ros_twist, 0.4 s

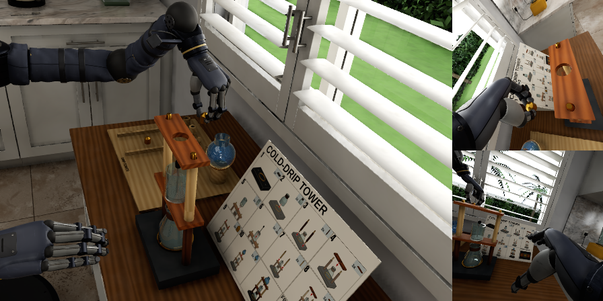R 579 -166 1040, 30 61 -73, 77 30 57, 96, tips 15 -12 123, 21 106 124, 4 106 125, -13 107 122, -28 104 102. L 644 264 1099, -1 1 -100, -93 36 1, 14, tips 16 -31 124, 24 -60 126, 6 -61 125, -10 -43 56, -22 -41 51. Base. Camera 916 -548 1562, -21 81 -55, 94 31 10

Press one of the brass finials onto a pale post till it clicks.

right_twist: {linear: {x: 0.000, y: 0.000, z: 0.000}, angular: {x: 0.00, y: 0.00, z: 0.00}}
right_gripper: {position: 0.096}
right_thumb: {thumb_x: 0.000, thumb_y: 0.000, thumb_z: 0.000}
right_index: {index_x: 0.000, index_y: 0.000, index_z: 0.000}
right_middle: {middle_x: 0.000, middle_y: 0.000, middle_z: 0.000}
right_ring: {ring_x: 0.000, ring_y: 0.000, ring_z: 0.000}
right_little: {little_x: 0.000, little_y: 0.000, little_z: 0.000}
left_twist: {linear: {x: 0.049, y: -0.212, z: 0.109}, angular: {x: 0.01, y: -0.01, z: -0.25}}
left_gripper: {position: 0.000}
left_thumb: {thumb_x: 0.000, thumb_y: 0.000, thumb_z: 0.000}
left_index: {index_x: 0.000, index_y: 0.000, index_z: 0.000}
left_middle: {middle_x: 0.000, middle_y: 0.000, middle_z: 0.000}
left_ring: {ring_x: 0.000, ring_y: 0.000, ring_z: 0.000}
left_little: {little_x: 0.000, little_y: 0.000, little_z: 0.000}
cmd_vel: {linear: {x: 0.000, y: 0.000}, angular: {z: 0.000}}
